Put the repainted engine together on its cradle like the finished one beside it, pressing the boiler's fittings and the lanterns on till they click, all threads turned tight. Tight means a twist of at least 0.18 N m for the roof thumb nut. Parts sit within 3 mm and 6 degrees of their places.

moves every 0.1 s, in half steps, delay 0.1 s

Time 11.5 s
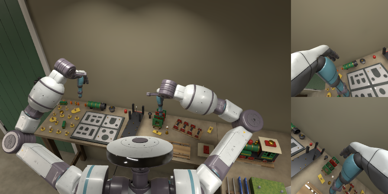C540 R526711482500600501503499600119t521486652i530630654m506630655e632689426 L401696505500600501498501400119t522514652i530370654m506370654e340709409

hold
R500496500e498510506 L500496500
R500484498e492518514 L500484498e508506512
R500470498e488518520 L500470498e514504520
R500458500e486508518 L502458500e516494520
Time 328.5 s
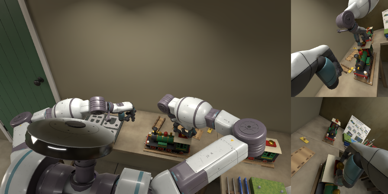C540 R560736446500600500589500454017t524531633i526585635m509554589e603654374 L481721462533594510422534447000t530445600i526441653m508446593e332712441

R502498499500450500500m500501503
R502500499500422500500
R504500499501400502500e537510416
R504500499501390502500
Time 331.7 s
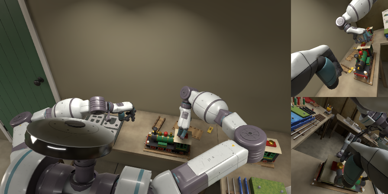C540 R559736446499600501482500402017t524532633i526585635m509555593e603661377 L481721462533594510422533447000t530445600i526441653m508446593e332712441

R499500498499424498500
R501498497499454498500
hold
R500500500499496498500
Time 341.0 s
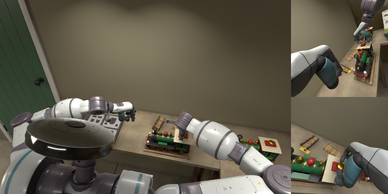C540 R560736446502600499533501595018t524532633i526585635m509555593e617668327 L481721462533594510422534447000t530445600i526441653m508446593e332713441

R501500502502426506500
R501500502501428504500
R501500502501428504500
R500500504500428504500
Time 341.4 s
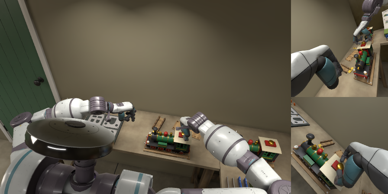C540 R560736446502600500481501598018t524532633i526585635m509555593e617673320 L481721462533594510422534447000t530445600i526441653m508446593e332713441

R500498504500428504500
R500498504500428504500
R499500503499428503500
R499500503499426503500
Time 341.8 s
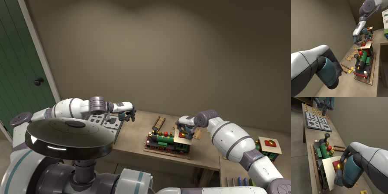C540 R560736447501600500436501577018t524532633i526585635m509555593e617672324 L481721462533594510422534447000t530445600i526441653m508446593e332713441

R497500503499424503500
R497498503499420503500
R496500501499414503500
R496500501499408503500e488484594
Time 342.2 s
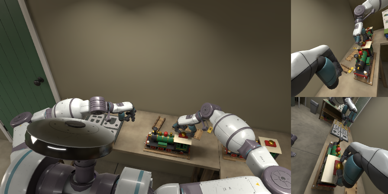C540 R560736447501600501405501530018t524532633i526585635m509555593e616670336 L481721462533594510422533447000t530445600i526441653m508446593e332712441

R496500500496400501500
R496498500496394500500e475476614
R496500500496388500500
R496498501497386499500e464478608
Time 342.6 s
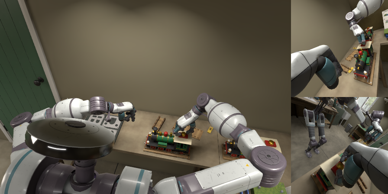C540 R559736447500600501409500459018t524532633i526585635m509555593e612667357 L481721462533594510422533447000t530445600i526441653m508446593e332713441

R496498500497386499500e461474600
R497498497497386499500e460470588
R499498496497386499500
R499500498497386499500e469484559
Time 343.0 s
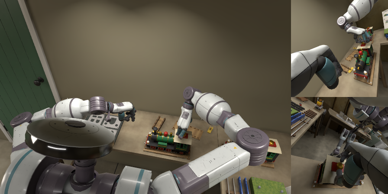C540 R559736446499600501467501406018t524532633i526585635m509555593e605663374 L481721462533594510422533447000t530445600i526441653m508446593e332712441

R499500498497398497500
R499500498499418496500e482478526
R499498498499444498500e488474513
hold
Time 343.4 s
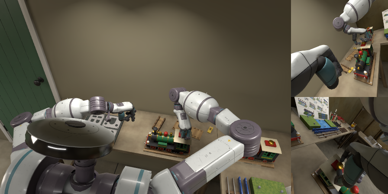C540 R559736446499600500525500403018t524532633i526585635m509555593e601659379 L481721462533594510422533447000t530445600i526441653m508446593e332713441

R500498500499492498500
hold
hold
R502504499
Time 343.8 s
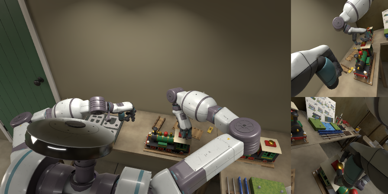C540 R559736446500600500529500404018t524532633i526585635m509555593e601658380 L481721462533594510422533447000t530445600i526441653m508446593e332713441

R502508499t500502500i500499500
Rt500505500i500495500
R500504500
Ri500495500
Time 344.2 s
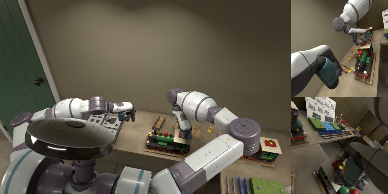C540 R559737446500600500529500404012t524535633i526581635m509555593e601659380 L481721462533594510422534447000t530445600i526441653m508446593e332713441

Rt500498500i500499500
Rt500500499i500498499m500500499
R500500500t501503498i501496498m500499496
Rt501506498i501494498
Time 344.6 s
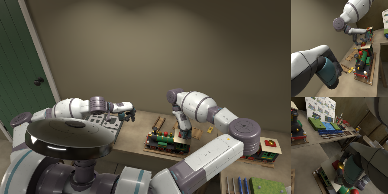C540 R559737446500600500529500404012t524535633i526580635m509554591e601659380 L481721462533594510422534447000t530445600i526441653m508446593e332713441

Ri501495498m500500496
Rt500506499i501493498m500500496
Rm500500496
Rm500500496
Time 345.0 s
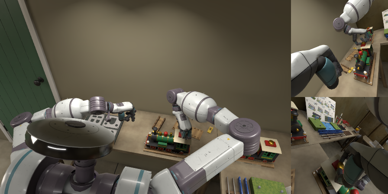C540 R559737446500600500529500404010t524536633i526579635m509554586e601659380 L481721462533594510422534447000t530445600i526441653m508446593e332713441

Rt501506498m500500496
R500500500500504500500m500500496
R498500501500524500500
R499500503500550500500m500501497e504506494
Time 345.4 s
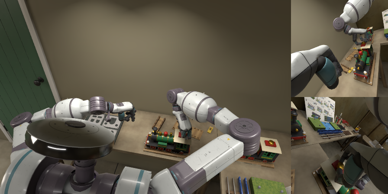C540 R559737446500600500523500403010t524536633i526579635m509554581e601659379 L481721462533594510422534447000t530445600i526441653m508446593e332713441

R501500502500580500500
R501500502500600500500e518510470 Le500500500
R501502504500612500500
R501500504500612500500e528512438
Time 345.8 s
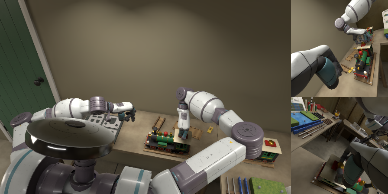C540 R559737446501600500459500409011t524536633i526579635m509555579e604661374 L481721462533594510422534447000t530445600i526441653m508446593e332713441

R503500503500612500500
R503500503503608501500e535514412
R503500501503602501500
R503500501503596501500e529514408
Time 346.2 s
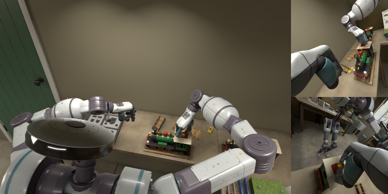C540 R559737447502600499408501462011t524536633i526579635m509555579e611664358 L481721462533594510422534447000t530445600i526441653m508446593e332713441

R503500501503588501500
R503500501503580501500
R503500501503572501500e515512422
R503500501503566501500
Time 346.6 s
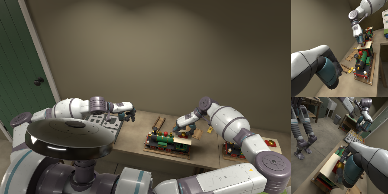C540 R560737447501600499402501518011t524536633i526579635m509555579e615667342 L481721462533594510422534447000t530445600i526441653m508446593e332713441

R503500501503560501500
R502500499503558501500
R502500499502558499500
R502500499502556499500
